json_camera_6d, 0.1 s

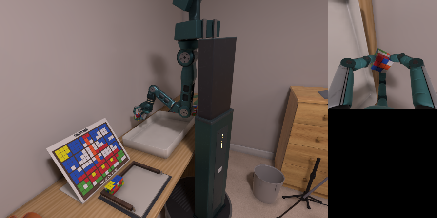R -192 47 1244, -61 54 58, -26 -83 49, 43, tips 0 -28 152, 26 15 152, -27 16 152. Base. Camera 1443, -7 -92 -38
{"arm": {"position": [-0.192, 0.047, 1.244], "rotation": [-0.746, -0.146, -0.650, -0.263, -0.831, 0.489], "gripper": 0.043, "thumb": [0.000, -0.028, 0.152], "index": [0.026, 0.015, 0.152], "middle": [-0.027, 0.016, 0.152]}, "base": [0.000, 0.000, 0.000]}

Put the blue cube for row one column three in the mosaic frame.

{"arm": {"position": [-0.219, 0.065, 1.203], "rotation": [-0.571, 0.073, -0.818, -0.464, -0.851, 0.248], "gripper": 0.029, "thumb": [0.000, -0.018, 0.148], "index": [0.012, 0.006, 0.146], "middle": [-0.013, 0.008, 0.146]}, "base": [0.000, 0.000, 0.000]}
